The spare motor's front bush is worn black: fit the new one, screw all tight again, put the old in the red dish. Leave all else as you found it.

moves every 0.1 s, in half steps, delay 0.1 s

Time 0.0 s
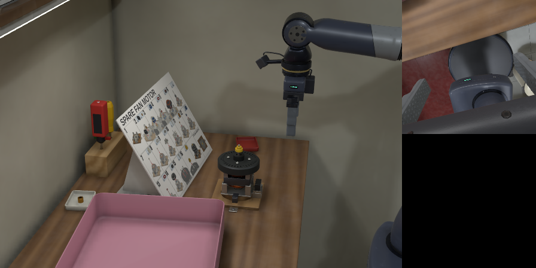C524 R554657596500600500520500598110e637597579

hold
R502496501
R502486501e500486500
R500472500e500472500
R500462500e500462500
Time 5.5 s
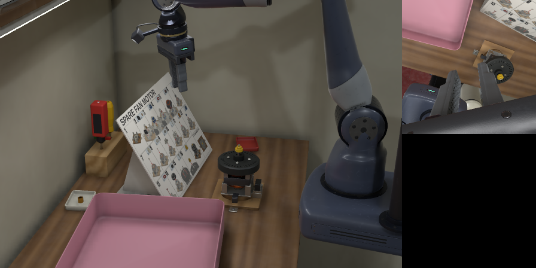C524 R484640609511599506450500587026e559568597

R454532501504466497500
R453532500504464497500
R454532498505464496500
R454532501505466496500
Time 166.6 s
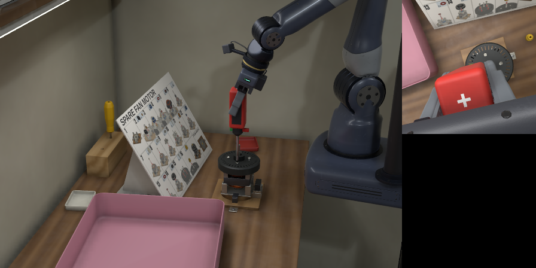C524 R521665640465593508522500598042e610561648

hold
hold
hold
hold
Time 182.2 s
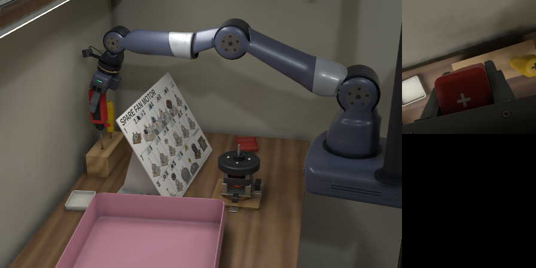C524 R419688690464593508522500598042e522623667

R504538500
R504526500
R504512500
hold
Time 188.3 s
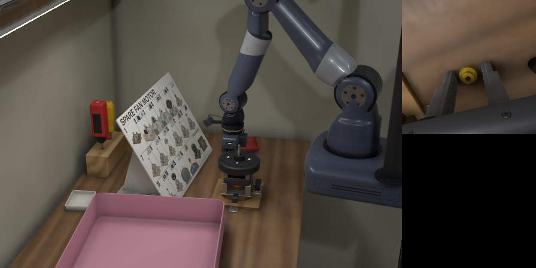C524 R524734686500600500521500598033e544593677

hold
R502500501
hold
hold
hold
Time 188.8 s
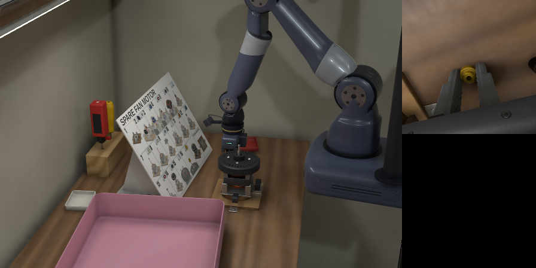C524 R524734686500600500521500598021e544593677

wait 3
R502476501
R502448501
R503420499
R504404497
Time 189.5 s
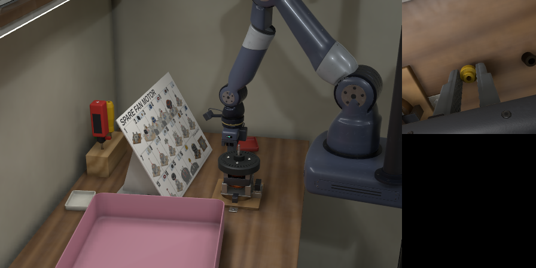C524 R524724686500600500521500598021e550585674

R502400496
R501404494
R504416480
R505430462
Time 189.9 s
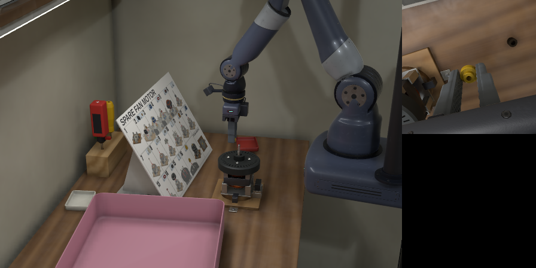C524 R524704684500600500522500598021e565573666

R505446439
R506456420
R508462409498500499500
R508462404
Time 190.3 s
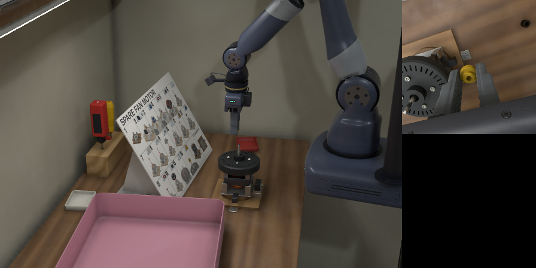C524 R525693668500600501521499598021e575567655

R509464407
R507466413
R505474430
R503482452
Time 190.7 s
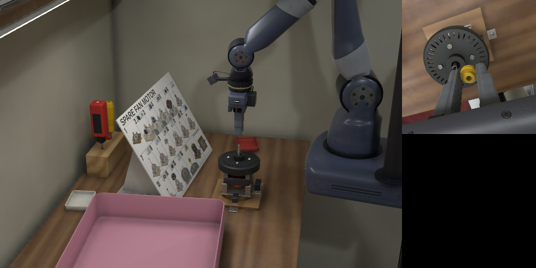C524 R527686650500600501521499598021e583564648

R501492476
hold
hold
hold
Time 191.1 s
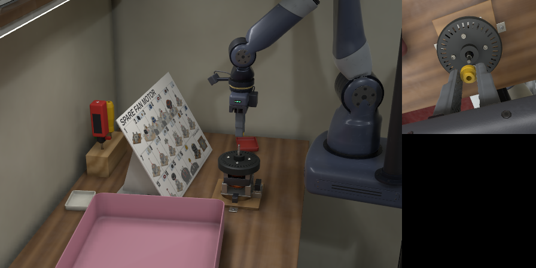C524 R527685646500600500522500598021e584563647

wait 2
R502516501
R500532500
R500534500
R501528503
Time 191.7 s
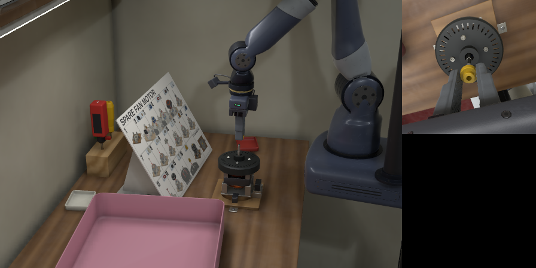C524 R527690646500600500522500598021e579565647

R501520503
R500514500
R500506500
R502502501
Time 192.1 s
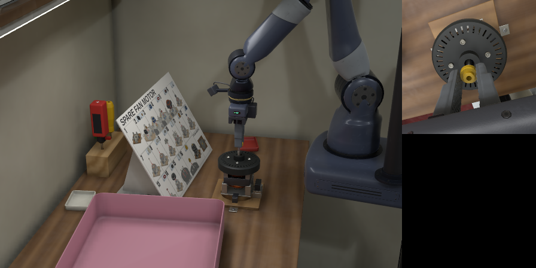C524 R526694646500600500522500598021e576566647

hold
hold
R502506501
R502516501
R500520500
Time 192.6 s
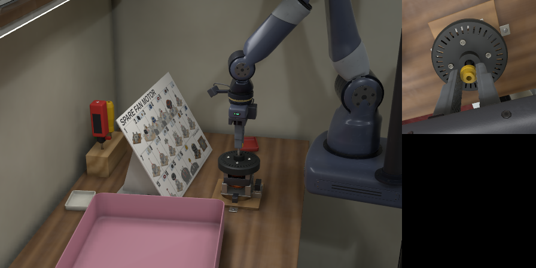C524 R527695646500600500522500598021e574567647

R502518501
R502516501
R502518501
R502518501
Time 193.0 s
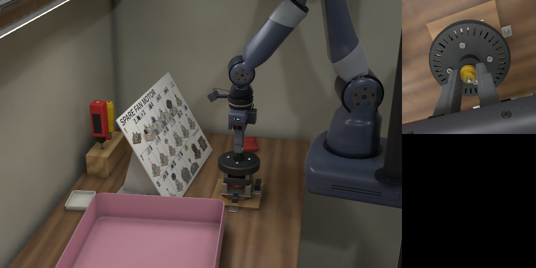C524 R526698646500600500522500598021e572567647

hold
hold
R504506502
R504496500
R503494499
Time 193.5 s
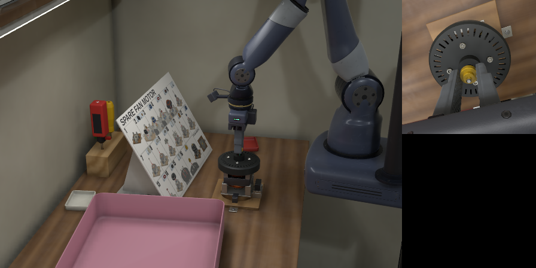C524 R526698647500600500521500598021e572567647

R502494501
hold
hold
R502498501500500500513
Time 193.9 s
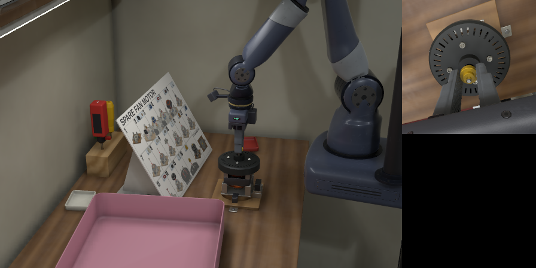C524 R527698646500600500521500598021e573567647

hold
hold
R502498501
hold
hold
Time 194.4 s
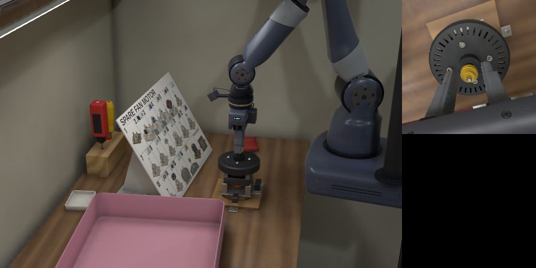C524 R527697646500600500521500598034e573567647

hold
R502470501
R501440503500500500494
R502432508
R502442517
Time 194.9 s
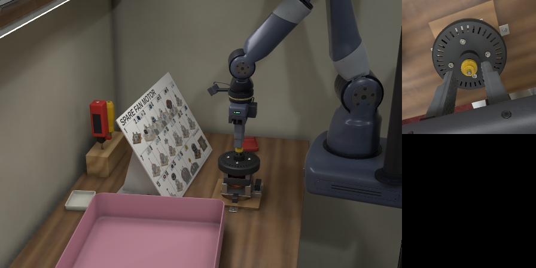C524 R527689647500600500521500598028e582564647

R505472534
R504504552
R505534571
R506552582
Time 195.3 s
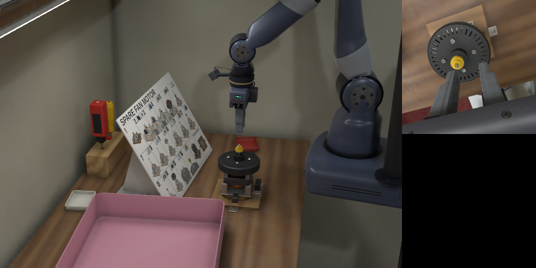C524 R527687657500600500521500598028e583564650

R508562588
R506562587
R507564590
R507564590
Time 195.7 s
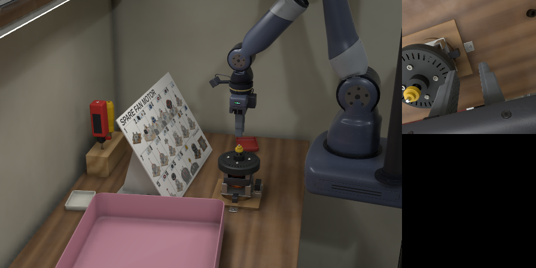C524 R529699674500600499522501598028e570569661

R507564590
R506562587
R507562585
R507558581
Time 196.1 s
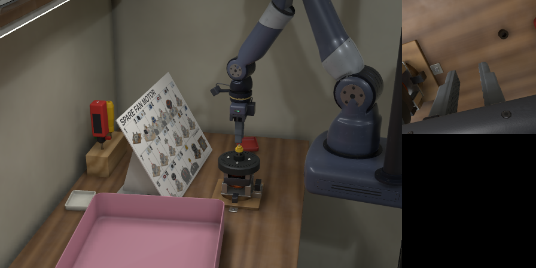C524 R530714695500600499521501598028e561578676

R505544564
R503530545
R502514522
hold
